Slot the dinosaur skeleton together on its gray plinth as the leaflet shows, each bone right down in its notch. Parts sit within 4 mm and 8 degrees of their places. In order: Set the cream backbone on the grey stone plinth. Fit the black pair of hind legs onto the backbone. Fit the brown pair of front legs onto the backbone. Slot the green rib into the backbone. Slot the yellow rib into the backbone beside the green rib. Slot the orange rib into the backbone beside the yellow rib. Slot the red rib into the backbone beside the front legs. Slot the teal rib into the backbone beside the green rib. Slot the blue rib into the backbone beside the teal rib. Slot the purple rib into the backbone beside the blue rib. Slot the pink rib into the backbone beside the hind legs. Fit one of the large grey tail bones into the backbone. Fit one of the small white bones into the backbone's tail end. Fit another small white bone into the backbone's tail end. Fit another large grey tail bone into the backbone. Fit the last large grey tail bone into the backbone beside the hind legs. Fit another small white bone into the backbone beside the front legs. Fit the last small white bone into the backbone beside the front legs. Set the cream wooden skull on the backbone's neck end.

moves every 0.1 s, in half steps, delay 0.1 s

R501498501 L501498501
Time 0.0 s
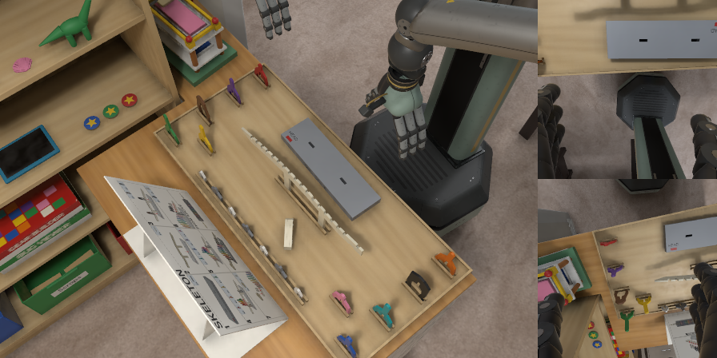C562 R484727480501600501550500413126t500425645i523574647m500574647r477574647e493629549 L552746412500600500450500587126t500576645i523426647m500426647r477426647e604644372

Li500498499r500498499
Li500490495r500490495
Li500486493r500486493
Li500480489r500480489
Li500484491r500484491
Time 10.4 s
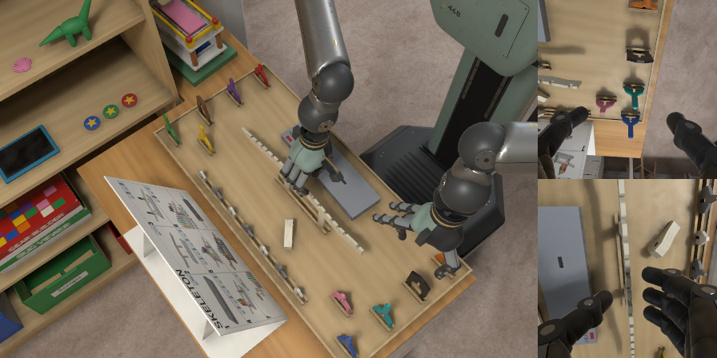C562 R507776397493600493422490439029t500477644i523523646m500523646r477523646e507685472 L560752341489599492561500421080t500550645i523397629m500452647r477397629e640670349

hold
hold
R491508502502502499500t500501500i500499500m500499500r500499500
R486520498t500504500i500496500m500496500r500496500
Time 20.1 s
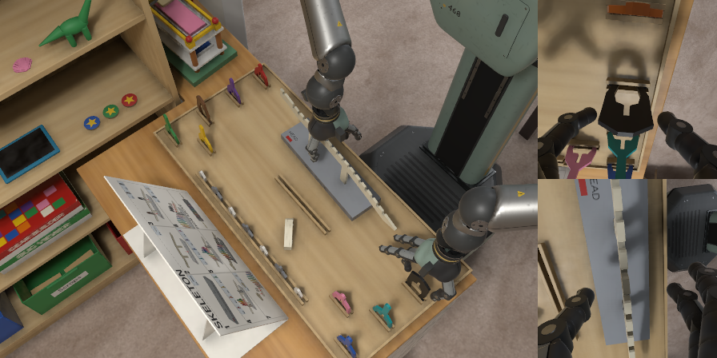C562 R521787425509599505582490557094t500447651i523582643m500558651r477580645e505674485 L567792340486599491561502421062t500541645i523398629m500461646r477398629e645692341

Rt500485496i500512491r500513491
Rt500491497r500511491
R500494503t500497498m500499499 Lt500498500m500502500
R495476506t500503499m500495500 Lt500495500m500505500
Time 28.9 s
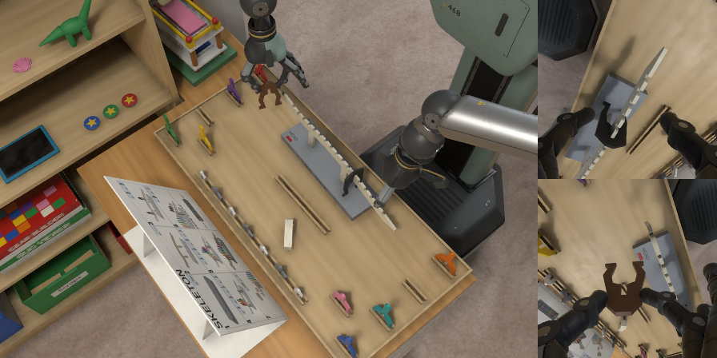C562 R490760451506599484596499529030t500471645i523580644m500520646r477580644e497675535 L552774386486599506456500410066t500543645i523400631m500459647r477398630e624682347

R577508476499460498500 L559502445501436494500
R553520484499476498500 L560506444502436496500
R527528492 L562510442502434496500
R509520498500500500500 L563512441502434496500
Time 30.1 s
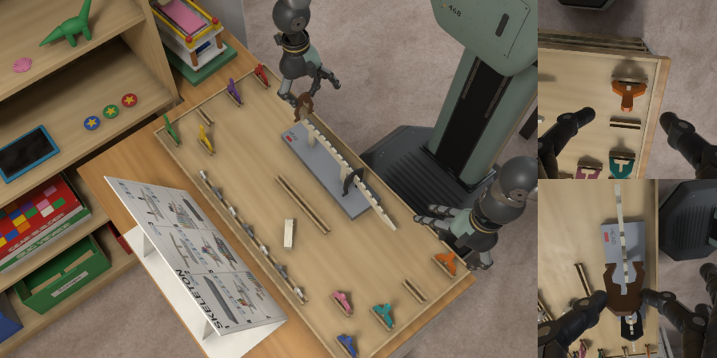C562 R507764446512598487582498557030t500471645i523578645m500520646r477579645e496675528 L586784354490600498561505421066t500543645i523398630m500459647r477398629e662694342

hold
hold
hold
L500498503
R500500503 L498498504
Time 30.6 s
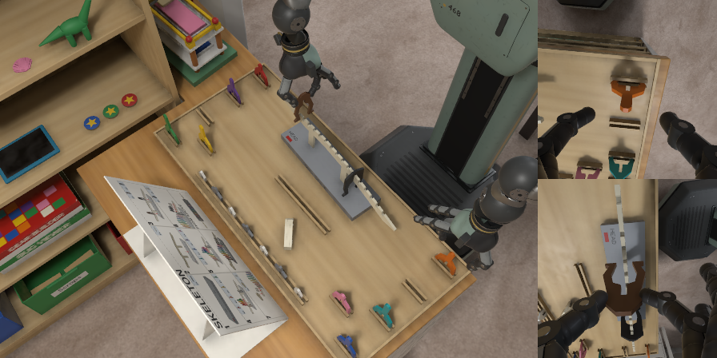C562 R507764446512598487582498557030t500471645i523578645m500520646r477579645e496675528 L587784354490600498561504421066t500543645i523398630m500459647r477398629e662694342

L498498504
R500498503
hold
hold
R504518502
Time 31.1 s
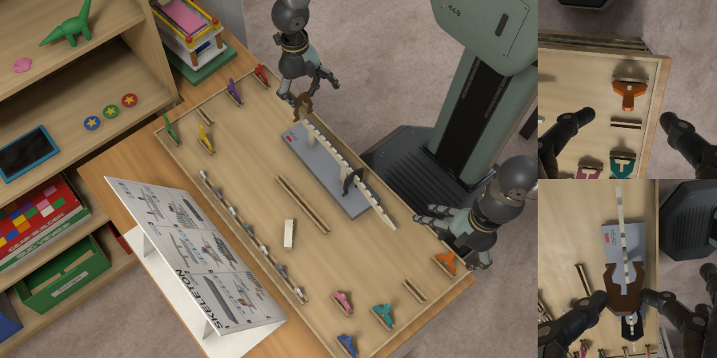C562 R507764446512598487582498557030t500471645i523578645m500520646r477579645e496675528 L586784354490600498561504421066t500543645i523398630m500459647r477398629e662694342

R505538504
R504550502500500503500e491518492
R502550503498500504500e493518490
R502542503e493518490
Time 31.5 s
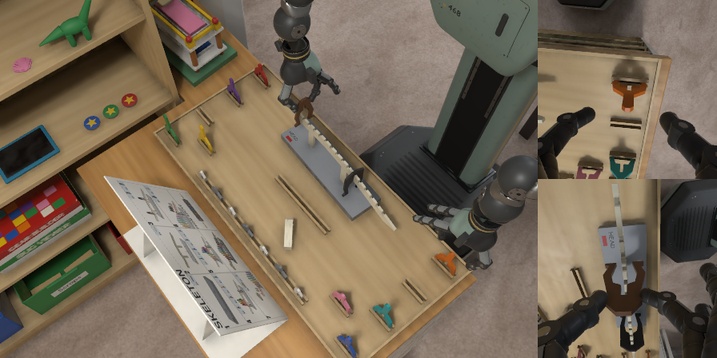C562 R507771446511599487582498557030t500471645i523578645m500520646r477579645e495678527 L586784354490600498561504421066t500543645i523398630m500459647r477398629e662694342

R502530503
R502514503
hold
hold
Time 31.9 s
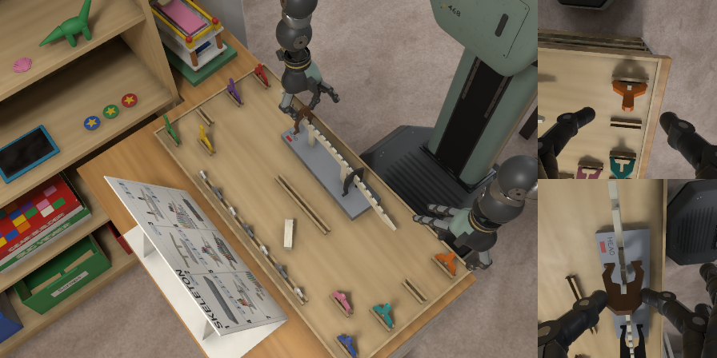C562 R507778446510599487582499557030t500471645i523578645m500519646r477579645e494681526 L586784354490600498561504421066t500543645i523398630m500459647r477398629e662694342

hold
hold
R500500500499500498500
R500500500500498493500
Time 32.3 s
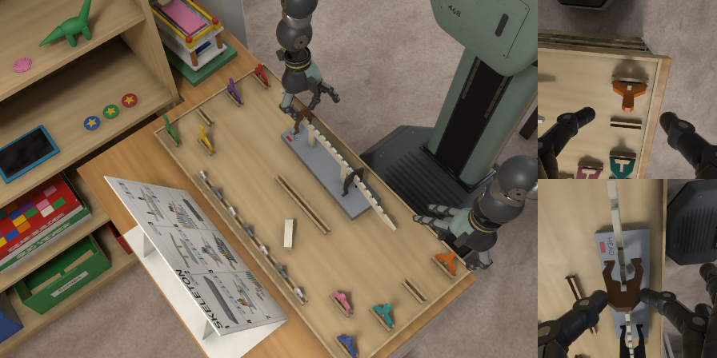C562 R508778446510599486582499557030t500471645i523578645m500519646r477579645e494681526 L586784354490600498561504421066t500543645i523398630m500459647r477398629e662694342

R501502502
R501506502500500497500
R501508502
R501510502
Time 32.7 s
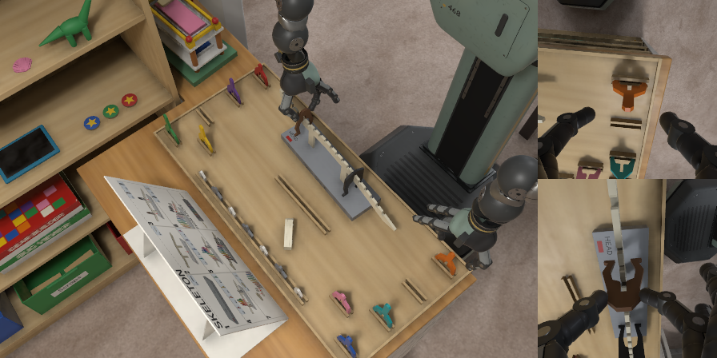C562 R508779446514598487582496557030t500471645i523578645m500519646r477579645e494682526 L586784354490600498561504421066t500543645i523398630m500459647r477398629e662694342

R501510502
R500510503
R500508503
R502508503
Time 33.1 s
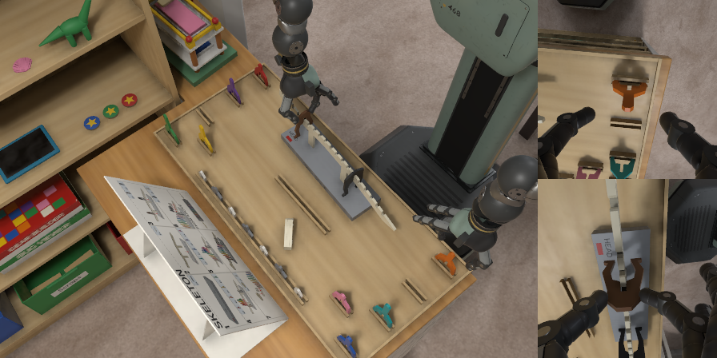C562 R507782446514598487582496557030t500471645i523578645m500519646r477579645e493683525 L586784354490600498561504421066t500543645i523398630m500459647r477398629e662694342

R502510503
R501510502
R501510502
R501510502
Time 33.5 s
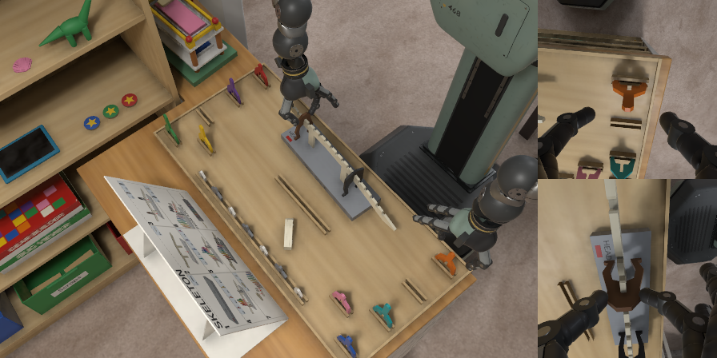C562 R507784446514598487582496557030t500471645i523578645m500519646r477579645e493685525 L586784354490600498561504421066t500543645i523398630m500459647r477398629e662694342

R501506502
hold
hold
Rt500509498m500487496r500499500
R501500502501500502500t500502499m500497499r500499500
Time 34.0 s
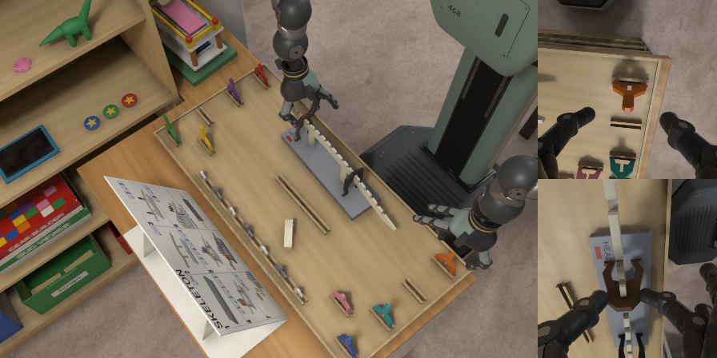C562 R507785446514598487582497557030t500471645i523578645m500519646r477579645e492686524 L586784354490600498561504421066t500543645i523398630m500459647r477398629e662694342

Rt500499500m500501500r500501500
Rr500501500
Rt500499500
R501494502t500499500m500501500
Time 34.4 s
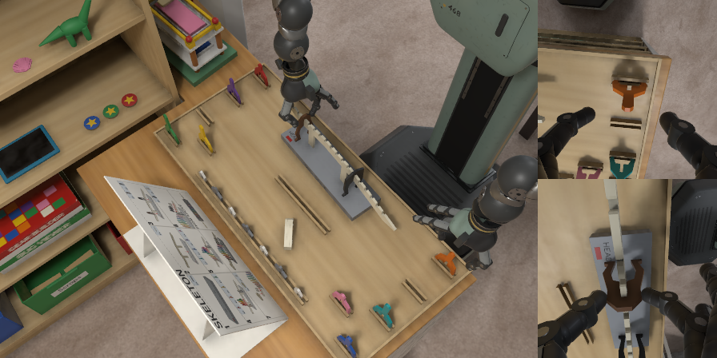C562 R508785446513598487582497557034t500470645i523578645m500522647r477579645e492685524 L586784354490600498561504421066t500543645i523398630m500459647r477398629e662694342

R498472501499500498500t500496500m500503500
R490448503499504498500t500491500i500510495m500511500r500510495
R459438506497520500500t500492500i500516491m500511500r500516490
R425438507497536500500t500496500i500516490m500508500r500517489e510480530
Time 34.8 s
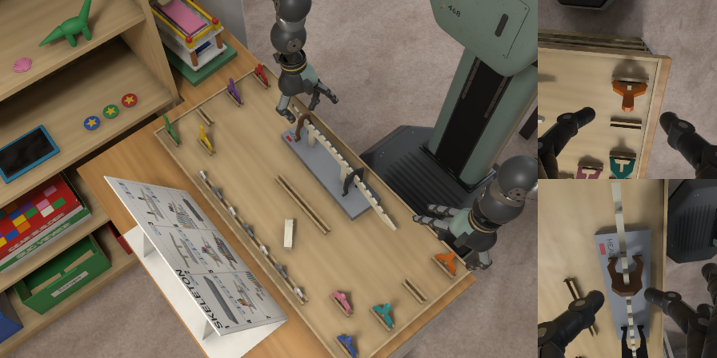C562 R505778446513598486584497555044t500465645i523583643m500527647r477584643e493683526 L586784354490600498561504421066t500543645i523398630m500459647r477398629e662694342

R395452510498552497500i500515490r500513491e508486524
R382470510498560497500t500502500i500510493r500510492e503498513
R380484509497564500500t500503500i500507495e496512505
R386494509498564501500e493518498
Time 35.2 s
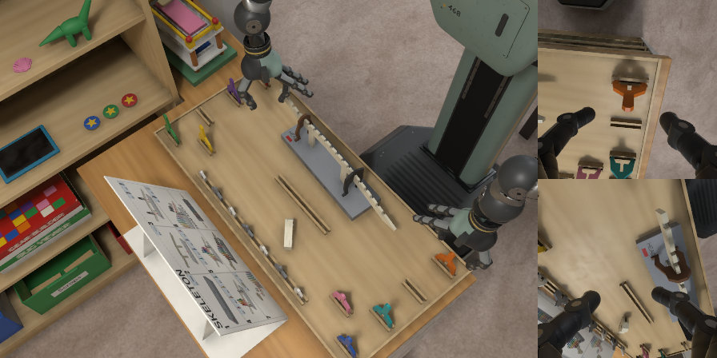C562 R482769447508598480598496518052t500463645i523600631m500533647r477600632e495681532 L586784354490600498561504421066t500543645i523398630m500459647r477398629e662694342

R389500510497564502500i500501499r500502498e494514492
R388502508497566502500i500501499
R388506508497566502500i500502498
R385512508497566502500
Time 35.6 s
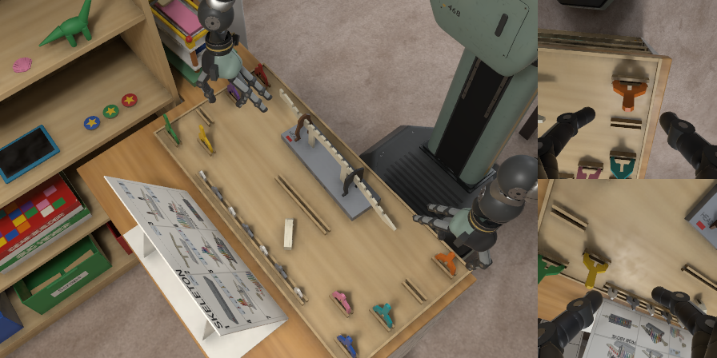C562 R457769448497597477595496469050t500465645i523601631m500533647r477602629e494684531 L586784354490600498561504421066t500543645i523398630m500459647r477398629e662694342

R383518509497562502500
R385520508498558504500
R401522506498548504500
R420524504498536504500
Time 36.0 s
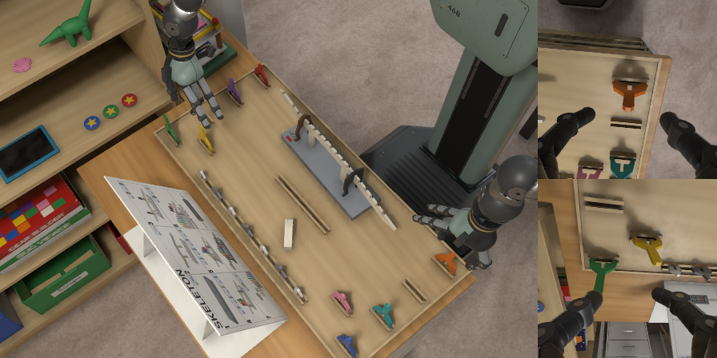C562 R431774450486597480572496430050t500465645i523601631m500533647r477602629e491689521 L586784354490600498561504421066t500543645i523398630m500459647r477398629e662694342

R446524501498520504500
R471522502500506503500
R488514501
hold
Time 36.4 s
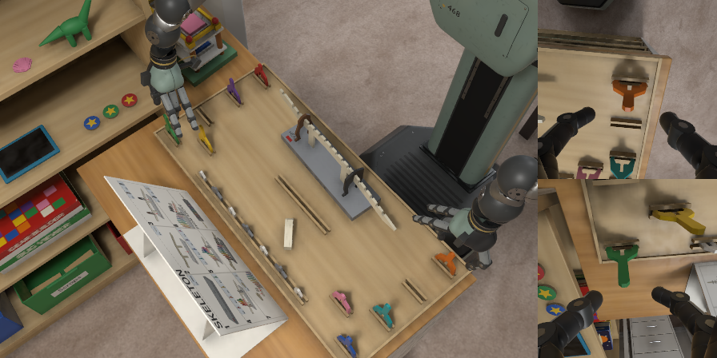C562 R420779450483597481562496422050t500465645i523601631m500533647r477602629e491695511 L586784354490600498561504421066t500543645i523398630m500459647r477398629e662694342

hold
hold
hold
hold
R502510503500502500500t500503500i500502498m500496500
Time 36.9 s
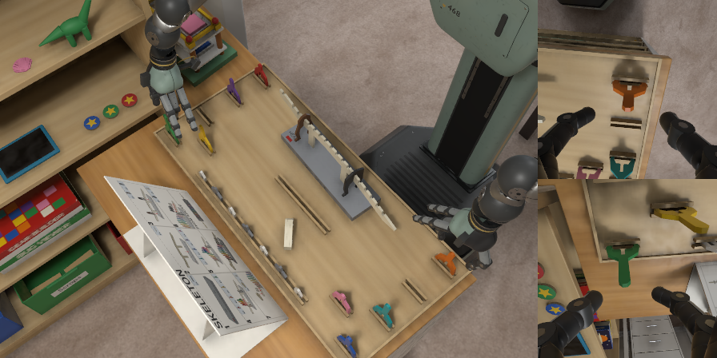C562 R420779450482597481562496422050t500465645i523601631m500533647r477602629e491695510 L586784354490600498561504421066t500543645i523398630m500459647r477398629e662694342

R501520504502504499500t500505500m500495500
R501526504m500495500
R503524500t500505500m500495500
R503520500t500505500m500495500
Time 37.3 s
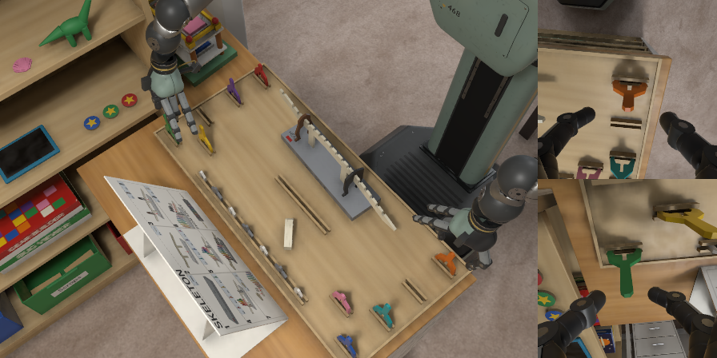C562 R420784450482597482561496421042t500469645i523600631m500528647r477602629e490697509 L586784354490600498561504421066t500543645i523398630m500459647r477398629e662694342

R501512502t500505500m500495500
Rt500505500m500495500
R504500502t500505500m500495500
Rt500505500m500495500
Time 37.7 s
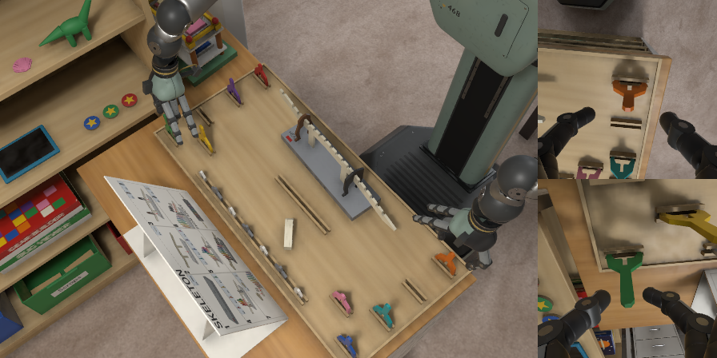C562 R420786450482597482561496421031t500474645i523600631m500523647r477602629e490699509 L586784354490600498561504421066t500543645i523398630m500459647r477398629e662694342

Rt500505500m500495500
Rt500505500m500495500
Rt500504500m500495500
Rt500504500m500495500
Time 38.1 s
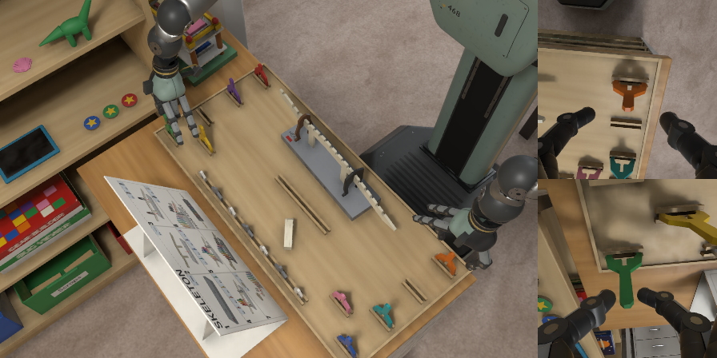C562 R420786450482597482561496421020t500480645i523600631m500517647r477602629e490699509 L586784354490600498561504421066t500543645i523398630m500459647r477398629e662694342

Rt500504500m500495500
Rt500504500m500495500
Rt500504500m500495500
R501494502t500501500m500498499
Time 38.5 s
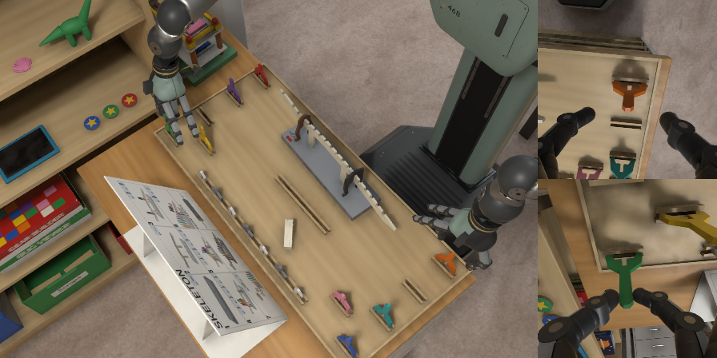C562 R420786450482597482561496421012t500483645i523600631m500513647r477602629e490699509 L586784354490600498561504421066t500543645i523398630m500459647r477398629e662694342

R503470500t500505498i500501499m500491496r500498502
R510440497t500509496i500498502m500484492r500495504e506464498
R531412481498494501500t500512495i500494505m500481491r500494505
R556398467500488500500i500493506r500494505
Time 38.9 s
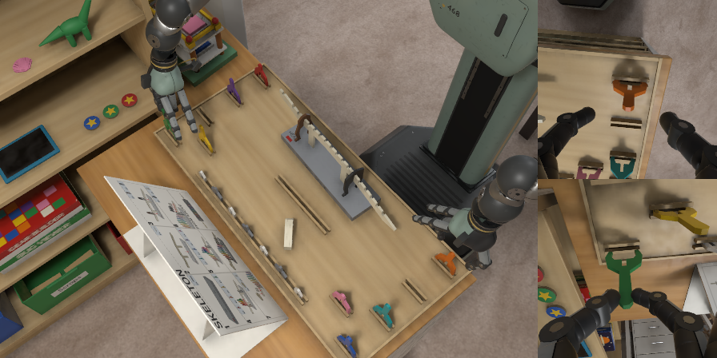C562 R421778449482597482561496421009t500484645i523599633m500511646r477600632e491695510 L586784354490600498561504421066t500543645i523398630m500459647r477398629e662694342

R581406458500472500500t500512495i500493505m500481491r500494505
R599422452500456500500i500494504r500493505
R611440455502446499500i500496503r500493505
R620452459502442499500i500494503r500493504e515460516
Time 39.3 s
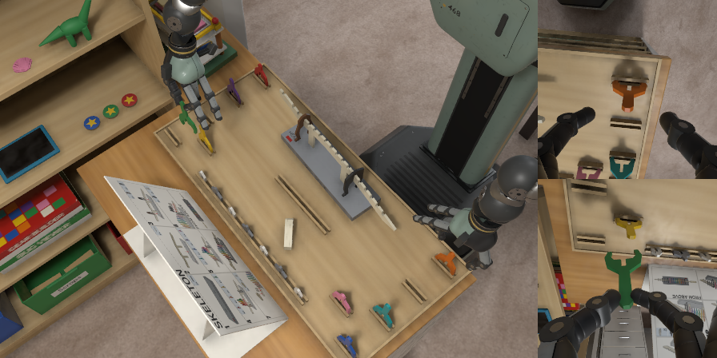C562 R440759439486596478579497439008t500485644i523591639m500511646r477592637e493683515 L586784354490600498561504421066t500543645i523398630m500459647r477398629e662694342

R625464462499438498500i500495503r500493504
R628472467500434497500i500497502r500493504
R632480472500432497500i500496502r500493504
R633486476499434498500
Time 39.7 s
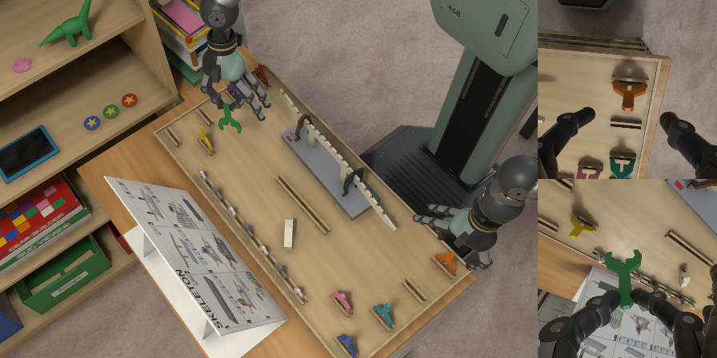C562 R467751432498597474598497481008t500485644i523586641m500511646r477584642e496676519 L586784354490600498561504421066t500543645i523398630m500459647r477398629e662694342

R637494478499434498500i500498501r500495502e508484497
R636500484500436497500i500498501e507484487
R635512489502440499500e504492482
R628520493499446498500e501500479
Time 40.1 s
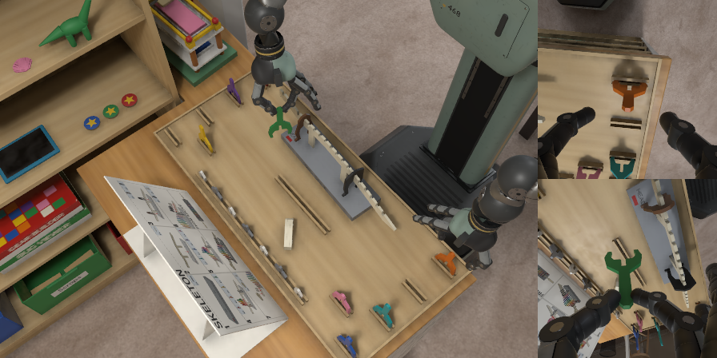C562 R497751428511597477596497529008t500485644i523583643m500511646r477578645e497672519 L586784354490600498561504421066t500543645i523398630m500459647r477398629e662694342

R607532498499456498500
R586542500500466497500
R552544503500480497500
R522536503
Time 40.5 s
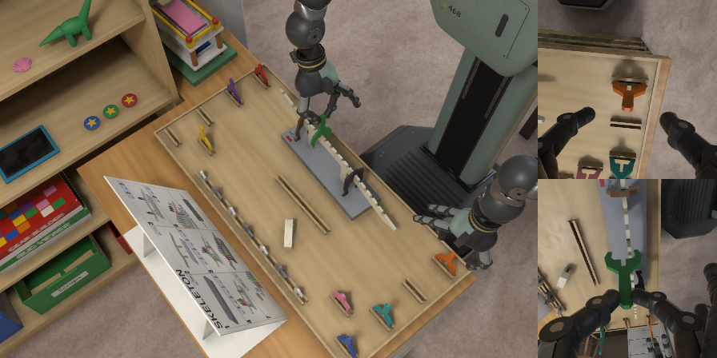C562 R518759427518597481582496556008t500485644i523582644m500511646r477578645e497673515 L586784354490600498561504421066t500543645i523398630m500459647r477398629e662694342

R507522502
hold
hold
hold
R502504503
